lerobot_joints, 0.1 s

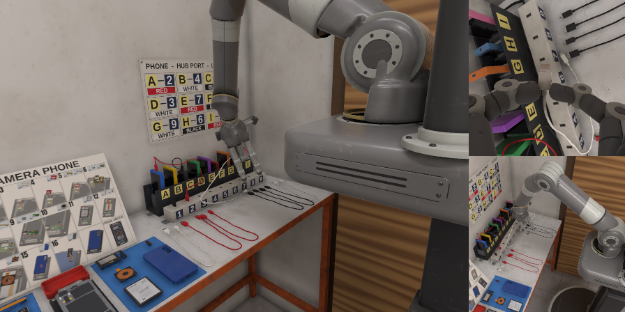R joints -4 50 -22 103 -45 13 -125, 654 -255 958, 26 -45 -85, -83 35 -43, 9, tips 0 -19 157, 30 126 156, 0 13 159, -30 124 158. Torso joints 901. Base. Camera -108 535 1267, 68 -68 -27, -72 -70 -4
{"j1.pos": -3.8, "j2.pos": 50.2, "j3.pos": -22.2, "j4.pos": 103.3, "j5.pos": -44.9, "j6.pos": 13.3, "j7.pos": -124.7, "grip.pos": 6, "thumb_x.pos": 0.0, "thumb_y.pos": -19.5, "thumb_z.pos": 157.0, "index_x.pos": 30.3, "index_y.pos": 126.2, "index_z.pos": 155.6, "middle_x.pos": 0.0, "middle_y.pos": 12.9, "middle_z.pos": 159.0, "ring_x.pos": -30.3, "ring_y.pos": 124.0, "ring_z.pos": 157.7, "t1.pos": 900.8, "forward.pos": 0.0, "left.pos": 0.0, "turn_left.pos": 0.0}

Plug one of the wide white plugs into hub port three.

{"j1.pos": 1.5, "j2.pos": 47.6, "j3.pos": -15.8, "j4.pos": 100.8, "j5.pos": -42.8, "j6.pos": 21.8, "j7.pos": -128.8, "grip.pos": 0, "thumb_x.pos": 0.0, "thumb_y.pos": -17.3, "thumb_z.pos": 156.1, "index_x.pos": 30.3, "index_y.pos": 126.3, "index_z.pos": 155.8, "middle_x.pos": 0.0, "middle_y.pos": 8.8, "middle_z.pos": 156.6, "ring_x.pos": -30.3, "ring_y.pos": 125.4, "ring_z.pos": 156.4, "t1.pos": 900.9, "forward.pos": 0.0, "left.pos": 0.0, "turn_left.pos": 0.0}
